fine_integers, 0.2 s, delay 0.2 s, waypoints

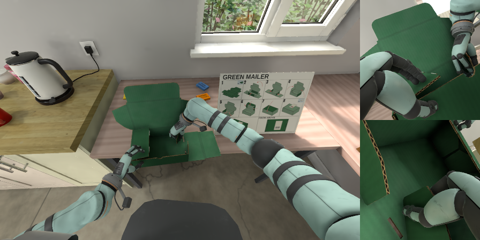R 451 46 842, 7 -4 -100, -41 91 -6, 0, tips 22 34 104, 16 41 105, 4 42 103. L 317 180 901, 59 -42 -69, -77 -5 -63, 36, tips 12 -17 104, 17 -61 105, 4 -69 105. Base. Head 4 46. Camera 110 7 1407, 63 5 -78, 7 -100 -1
45099,4610,84166,-6576,30138,-823,0,2247,3354,10366,1645,4100,10501,366,4175,10298,31668,17980,90079,-18286,20398,-11417,3588,1227,-1662,10395,1731,-6142,10469,355,-6877,10463,0,0,0,730,8069

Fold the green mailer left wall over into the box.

45092,4365,82838,-6418,30116,-777,0,1480,4608,9846,1660,3449,10110,368,4245,10328,31668,17980,89879,-18481,20799,-11244,2088,1273,-1980,10352,1723,-5974,10438,362,-6467,10475,0,-2,0,730,8070
